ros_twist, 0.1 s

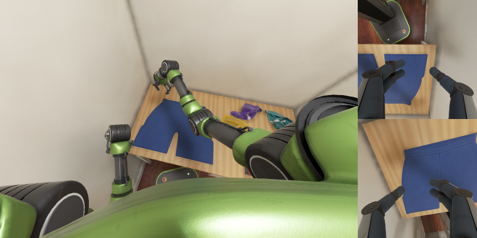R 686 -18 1098, 0 -1 -100, -53 -85 1, 50, tips 0 -34 146, 12 33 147, -12 33 147. L 361 255 1097, 0 0 -100, 50 87 -1, 49, tips 0 34 145, 12 -33 147, -12 -33 147. Base. Head -12 64. Camera 99 -3 1828, 43 -10 -90, -21 -98 1

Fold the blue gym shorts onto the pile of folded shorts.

right_twist: {linear: {x: -0.005, y: -0.003, z: 0.003}, angular: {x: 0.00, y: 0.00, z: 0.00}}
right_gripper: {position: 0.050}
right_thumb: {thumb_x: 0.000, thumb_y: 0.000, thumb_z: 0.000}
right_index: {index_x: 0.000, index_y: 0.000, index_z: 0.000}
right_middle: {middle_x: 0.000, middle_y: 0.000, middle_z: 0.000}
left_twist: {linear: {x: -0.004, y: -0.003, z: 0.002}, angular: {x: 0.00, y: 0.00, z: 0.00}}
left_gripper: {position: 0.050}
left_thumb: {thumb_x: 0.000, thumb_y: 0.000, thumb_z: 0.000}
left_index: {index_x: 0.000, index_y: 0.000, index_z: 0.000}
left_middle: {middle_x: 0.000, middle_y: 0.000, middle_z: 0.000}
cmd_vel: {linear: {x: 0.024, y: 0.054}, angular: {z: 0.05}}
head: {pan: 0.00, tilt: 0.00}
